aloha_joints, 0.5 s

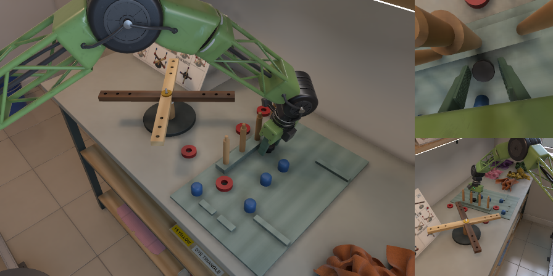R joints 6 58 73 16 57 -127, 1019 -42 20, -10 24 -97, 93 37 0, 52. Torso joints 666. Base. Camera 596 -678 773, 24 68 -69, 93 -35 -2
[0.102, 1.015, 1.275, 0.278, 0.994, -2.222, 0.50, 0.666, 0.000, 0.000, 0.000]

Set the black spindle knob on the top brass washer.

[0.102, 1.015, 1.274, 0.278, 0.994, -2.222, 0.28, 0.666, 0.000, 0.000, 0.000]
